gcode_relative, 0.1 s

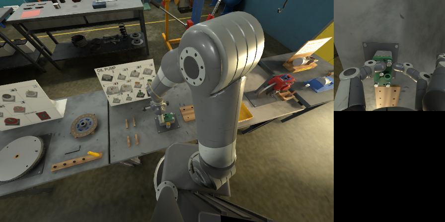R 366 268 84, 0 0 -100, 92 39 0, 15, tips 0 -20 158, 30 120 160, 0 18 160, -30 122 159. Base. Head 8 60. Camera 6 165 792, 50 7 -87, 14 -99 0

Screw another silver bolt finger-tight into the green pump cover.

G91 G1 X0.0 Y0.2 Z0.6 A-0.1 B-0.3 C0.2 S14.7
